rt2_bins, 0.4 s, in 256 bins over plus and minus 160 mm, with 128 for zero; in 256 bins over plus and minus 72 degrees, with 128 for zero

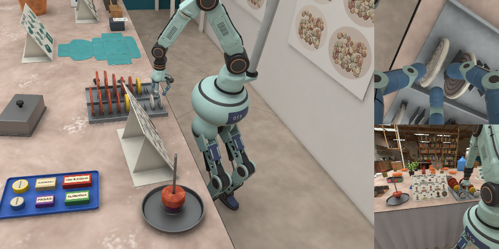R -236 -336 87, 0 1 -100, -35 -94 -1, 28, tips 0 -23 146, 19 11 147, -19 11 147. Base. Camera 1196 -1258 1060, -65 51 -56, 58 81 6

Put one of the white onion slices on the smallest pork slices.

0 127 128 115 128 128 128 204 128 128 128 128 128 128 128 128 128 128 128 128
